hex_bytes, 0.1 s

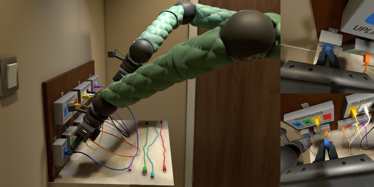R -123 242 1139, -60 80 3, 6 0 100, 14. L -237 400 996, -59 81 3, 6 0 100, 14. Base. Camera 1300, 0 20 98, 100 0 0

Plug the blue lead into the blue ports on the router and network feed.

800800800800800800FF57EC8027F9800800800FF3800800800
